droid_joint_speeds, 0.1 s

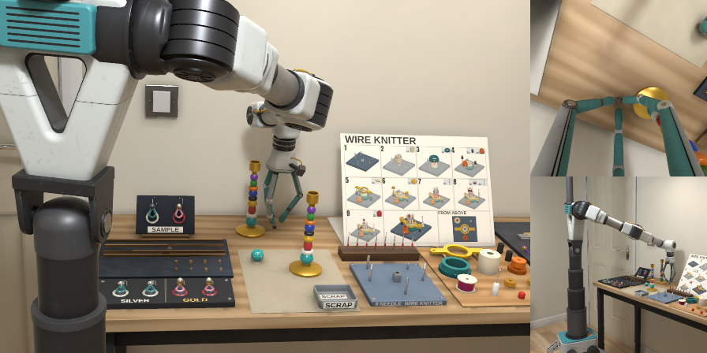R joints 64 27 -81 51 74 -70 -77, 707 -285 32, 4 4 -100, -20 98 3, 17, tips 0 -15 200, 13 8 199, -13 7 199. Torso joints 522. Base. Camera -911 -409 720, 94 9 -33, 12 -99 7

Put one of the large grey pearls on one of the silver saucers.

[0.05, -0.33, -0.08, -0.52, 0.02, -0.13, -0.16, 0.90, 0.000, 0.000, 0.000, 0.000, 0.000, 0.000, 0.000, 0.000, 0.000, 0.000, 0.000, 0.000, 0.00]
